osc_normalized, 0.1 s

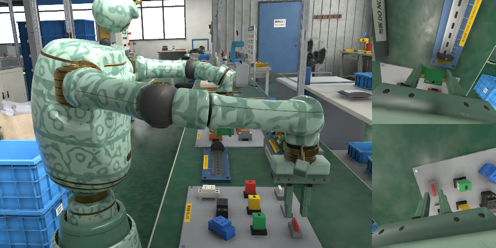R 632 -419 57, -1 0 -100, -100 1 1, 21. L 501 125 78, 0 1 -100, -100 2 0, 55. Base. Camera 445 -1066 427, -7 96 -26, 100 7 -3

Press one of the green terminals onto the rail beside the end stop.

[0.000, 0.000, 0.000, 0.000, 0.000, 0.000, 0.61, -0.044, -0.075, -0.006, 0.000, 0.000, 0.000, 0.18, 0.000, 0.000, 0.000]
